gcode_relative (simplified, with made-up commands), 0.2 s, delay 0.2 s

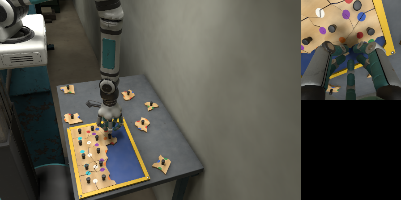R 387 -137 908, 0 0 -100, 99 12 0, 26, tips 0 -21 146, 20 -7 146, 13 17 146, -12 17 146, -19 -7 146. Base. Camera 219 -977 1751, 31 73 -62, 94 -33 9

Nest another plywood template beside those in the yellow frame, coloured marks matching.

G91 G1 X26.4 Y48.3 Z0.2 A0.0 B0.1 C-2.1 S27.0
